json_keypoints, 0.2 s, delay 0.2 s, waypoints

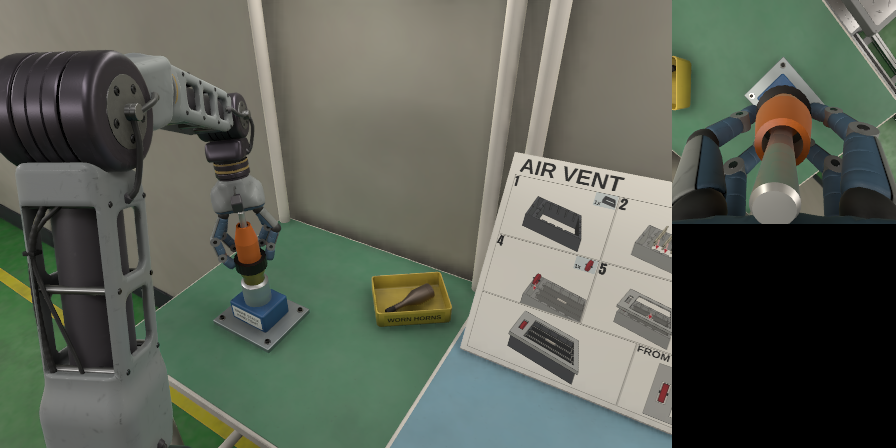R 722 195 149, -14 -17 -98, -75 66 -1, 51, tips 17 -33 146, 18 34 147, -18 6 139, -18 -6 140. Camera 241 -374 684, 66 50 -55, 57 -82 -6
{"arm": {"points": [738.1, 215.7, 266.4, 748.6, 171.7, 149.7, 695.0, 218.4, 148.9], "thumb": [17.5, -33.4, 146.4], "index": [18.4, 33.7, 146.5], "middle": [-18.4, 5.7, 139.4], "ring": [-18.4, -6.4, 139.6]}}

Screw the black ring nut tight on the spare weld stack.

{"arm": {"points": [748.6, 201.5, 267.0, 737.6, 163.5, 150.1, 713.3, 215.0, 149.6], "thumb": [18.1, -6.9, 138.6], "index": [18.4, -1.3, 134.6], "middle": [-18.4, -0.6, 136.8], "ring": [-18.4, 0.2, 136.8]}}
